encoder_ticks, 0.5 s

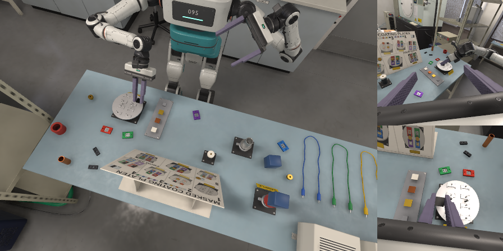R joints 79 40 -72 113 -127 92 70, 557 -167 103, 57 -4 -82, -7 -100 0, 24. L joints 30 63 22 135 -69 75 24, 368 183 339, 53 -77 -35, -70 -64 33, 128. Torso joints 286. Base. Camera 982 147 910, -40 -5 -92, -23 97 4
2946,2506,1227,3333,601,3098,2846,24,2386,2762,2303,3590,1258,2901,2321,128,286,0,0,2048

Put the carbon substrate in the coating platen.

2938,2612,1265,3236,644,2999,2672,0,2386,2763,2303,3589,1259,2902,2322,128,286,0,0,2048
